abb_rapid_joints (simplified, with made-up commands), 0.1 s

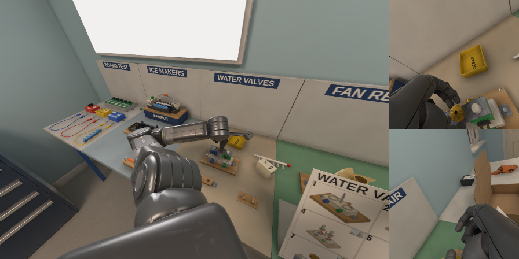R joints 79 11 -59 95 23 -84 120, 607 57 333, 49 66 -57, 80 -60 0, 19, tips 17 23 106, 17 71 108, 6 43 74, -10 40 66, -21 39 59. L joints -35 60 39 138 36 -99 75, 284 478 107, 0 0 -100, -56 -83 0, 31, tips 15 -24 124, 24 -70 126, 7 -70 125, -10 -40 66, -21 -39 59. Torso joints 296. Base. Head 72 38. Camera 37 85 579, 22 75 -62, 95 -30 -4
T_ROB_R: MoveAbsJ [78.9,11.4,-58.5,94.5,23.1,-84.3,120.5], v10, fine, tool0;
T_ROB_R: g_MoveTo 19.3;
T_ROB_R: Set_thumb [16.8,22.9,106.1];
T_ROB_R: Set_index [16.9,71.1,107.7];
T_ROB_R: Set_middle [6.2,43.4,74.3];
T_ROB_R: Set_ring [-9.5,40.4,65.8];
T_ROB_R: Set_little [-21.3,39.4,59.2];
T_ROB_L: MoveAbsJ [-34.7,60.4,39.1,138.1,35.5,-98.5,74.9], v10, fine, tool0;
T_ROB_L: g_MoveTo 30.9;
T_ROB_L: Set_thumb [15.0,-23.7,124.2];
T_ROB_L: Set_index [23.7,-69.8,125.9];
T_ROB_L: Set_middle [6.6,-69.6,125.3];
T_ROB_L: Set_ring [-10.2,-40.1,66.2];
T_ROB_L: Set_little [-21.3,-39.4,59.2];
Set_torso [295.6];
Set_base [0.0,0.0,0.0];
Set_head [72.3,37.5];

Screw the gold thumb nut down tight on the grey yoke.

T_ROB_R: g_MoveTo 19.5;
T_ROB_R: Set_thumb [16.7,22.8,106.1];
T_ROB_R: Set_index [16.9,71.2,107.6];
T_ROB_R: Set_middle [6.2,43.5,74.4];
T_ROB_R: Set_ring [-9.5,40.6,65.8];
T_ROB_R: Set_little [-20.7,39.2,58.7];
T_ROB_L: MoveAbsJ [-34.9,60.3,39.3,137.9,35.7,-98.1,74.2], v10, fine, tool0;
T_ROB_L: g_MoveTo 30.2;
T_ROB_L: Set_thumb [14.9,-23.8,124.2];
T_ROB_L: Set_index [23.7,-67.9,125.4];
T_ROB_L: Set_middle [6.6,-69.2,125.2];
T_ROB_L: Set_ring [-10.3,-40.2,65.5];
T_ROB_L: Set_little [-21.0,-39.5,59.1];
Set_head [72.2,37.5];
